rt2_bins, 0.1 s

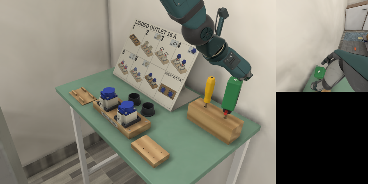R 33 -727 269, 55 -59 -59, -83 -40 -38, 43, tips 15 7 124, 15 86 126, 6 43 74. Base. Camera -430 -175 608, 76 -37 -54, -44 -90 1

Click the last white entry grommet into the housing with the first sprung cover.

0 128 138 137 128 128 128 139 128 128 128 128 128 128 128 128 128 128 128 128
